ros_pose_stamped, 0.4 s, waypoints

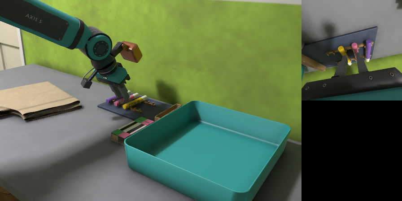R 708 -127 834, 51 -2 -86, 3 100 0, 26. Camera 3 -763 1197, 75 55 -37, 60 -80 2
pose: {position: {x: 0.7080, y: -0.1265, z: 0.8339}, orientation: {x: 0.013, y: 0.965, z: -0.004, w: 0.263}}
gripper: {position: 0.0260}

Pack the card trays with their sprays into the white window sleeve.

pose: {position: {x: 0.7285, y: -0.1133, z: 0.8342}, orientation: {x: 0.009, y: 0.961, z: -0.002, w: 0.276}}
